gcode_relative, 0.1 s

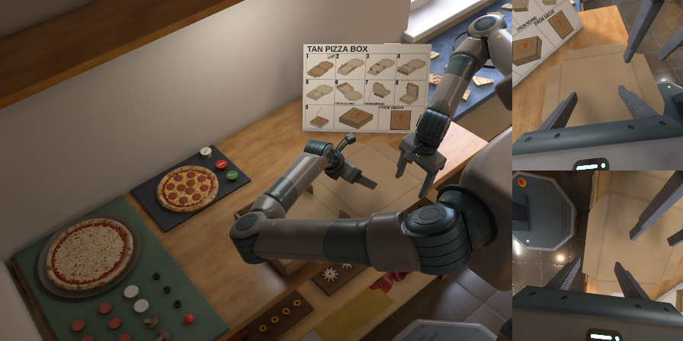R 404 -130 58, 14 0 -99, 99 -2 14, 83. L 538 -51 47, -2 -64 -77, -100 3 0, 100. Base. Camera -256 834 1279, 59 -38 -71, -61 -79 -9

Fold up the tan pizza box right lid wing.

T1 G91 G1 X0.2 Y-0.7 Z-8.6
T2 G91 G1 X0.0 Y0.1 Z-7.6
